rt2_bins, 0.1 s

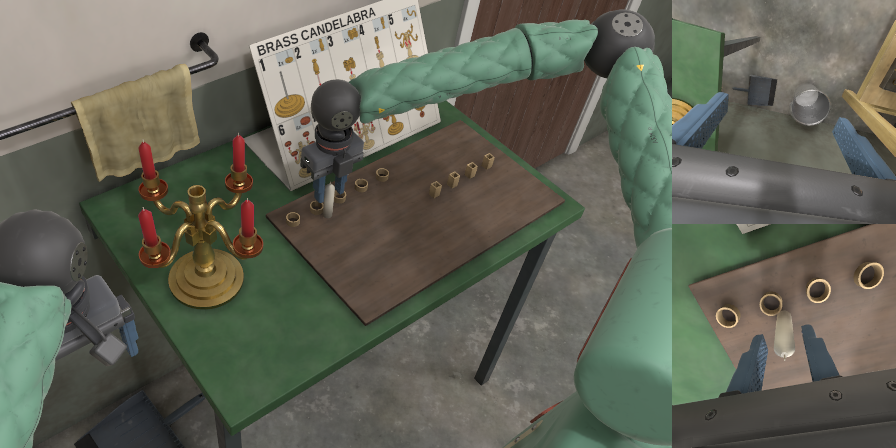R 735 -95 80, 0 0 -100, -6 -100 0, 37. L 499 471 296, 0 0 -100, 0 100 0, 110. Base. Camera 21 532 1019, 50 -46 -74, -62 -79 7

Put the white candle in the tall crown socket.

0 128 128 127 128 128 128 169 128 128 128 128 128 128 0 128 128 128
